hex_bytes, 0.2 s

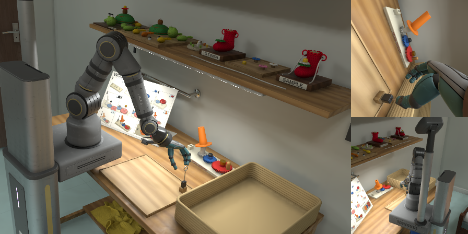R 92 701 1111, 34 87 -36, 77 -4 63, 42, tips 12 12 104, 20 67 105, 5 67 105. Base. Camera 811, 4 41 91, 99 -10 0

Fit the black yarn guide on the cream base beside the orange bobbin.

7FF7D58908137EC7D8771800800800800800800800800800800800800
